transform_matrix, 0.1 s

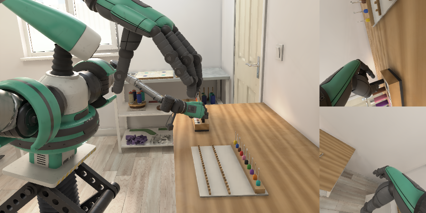R 482 -387 435, 0 0 -100, 100 0 0, 96, tips 15 -12 123, 21 106 124, 4 106 125, -13 107 122, -28 104 102. L 441 535 76, 19 85 -49, -98 21 -2, 9, tips 15 -30 125, 15 -64 125, 7 -44 70, -10 -40 64, -22 -40 57. Base. Camera 600 -780 522, -26 92 -28, 97 26 -5
right matrix: -0.001 1.000 0.001 0.482 1.000 0.001 -0.001 -0.387 -0.001 0.001 -1.000 0.435; gripper: 0.096; thumb: 0.015 -0.012 0.123; index: 0.021 0.106 0.124; middle: 0.004 0.106 0.125; ring: -0.013 0.107 0.122; little: -0.028 0.104 0.102
left matrix: -0.083 -0.978 0.190 0.441 -0.479 0.207 0.853 0.535 -0.874 -0.020 -0.485 0.076; gripper: 0.009; thumb: 0.015 -0.030 0.125; index: 0.015 -0.064 0.125; middle: 0.007 -0.044 0.070; ring: -0.010 -0.040 0.064; little: -0.022 -0.040 0.057
base: 0.000 0.000 0.000

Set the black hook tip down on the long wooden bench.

right matrix: -0.001 1.000 0.001 0.482 1.000 0.001 0.000 -0.387 0.000 0.001 -1.000 0.434
left matrix: -0.083 -0.978 0.189 0.438 -0.478 0.206 0.854 0.498 -0.874 -0.019 -0.485 0.100; gripper: 0.008; middle: 0.007 -0.044 0.071; ring: -0.010 -0.040 0.066; little: -0.022 -0.039 0.058
